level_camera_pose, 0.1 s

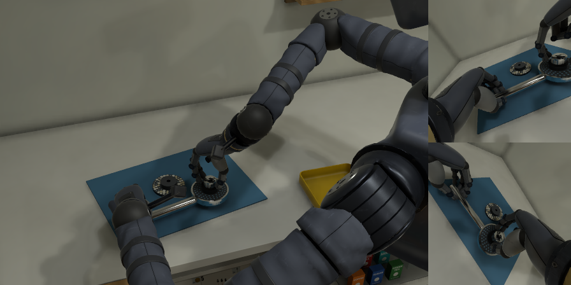R -6 865 1052, 1 100 1, -80 0 60, 36, tips 15 22 124, 24 72 126, 6 73 125, -10 41 63, -21 39 57. L -147 900 972, 19 91 38, 46 26 -85, 12, tips 15 -31 124, 22 -58 125, 5 -60 124, -12 -60 121, -28 -56 109. Base. Camera 926, 0 58 81, 100 0 0
R498716513501600501420500560036t500500500i500500500m500500500r500500500l500500500 L463725493519591538546526415012t500500500i500500500m500500500r500500500l500500500 B500500500

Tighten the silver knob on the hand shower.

R498716513500600500401500517036r500500502l500500502 L463726493519591538546526415000t502471488i499512495m500511495r500506497
